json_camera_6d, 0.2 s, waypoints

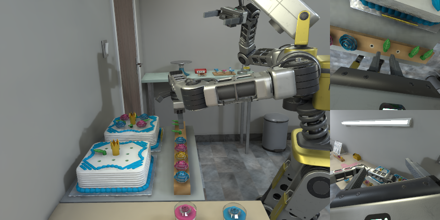R 205 -370 1058, -84 29 -47, -55 -48 69, 110. L 72 65 1153, 11 95 30, 4 -31 95, 26. Base. Camera 1344, -5 -95 -31
{"right": {"position": [0.205, -0.370, 1.058], "rotation": [0.024, -0.831, -0.556, -0.549, -0.475, 0.687], "gripper": 0.110}, "left": {"position": [0.072, 0.065, 1.153], "rotation": [-0.993, 0.095, 0.076, 0.043, -0.307, 0.951], "gripper": 0.026}, "base": [0.000, 0.000, 0.000]}

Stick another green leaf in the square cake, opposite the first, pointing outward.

{"right": {"position": [0.205, -0.370, 1.058], "rotation": [0.024, -0.831, -0.556, -0.549, -0.475, 0.687], "gripper": 0.110}, "left": {"position": [0.071, 0.072, 1.155], "rotation": [-0.993, 0.097, 0.072, 0.039, -0.307, 0.951], "gripper": 0.023}, "base": [0.000, 0.000, 0.000]}
